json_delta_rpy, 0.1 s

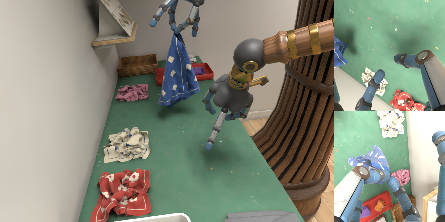R 625 126 453, 44 0 -90, 51 -82 25, 0, tips 0 -12 175, 116 0 177, 0 7 173, -116 0 177. L 513 399 204, 11 -46 -88, -85 41 -33, 35, tips 0 27 179, 146 0 157, 0 -27 179, -146 0 158. Base. Camera 706 1048 644, -1 -85 -52, -99 7 -10

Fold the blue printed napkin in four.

{"right": {"position": {"x": -1.7, "y": 8.2, "z": -3.3}, "rotation": {"roll": 0.1, "pitch": 0.8, "yaw": 0.1}}, "left": {"position": {"x": -0.9, "y": 7.9, "z": -0.1}, "rotation": {"roll": 2.9, "pitch": -0.8, "yaw": -1.7}}}
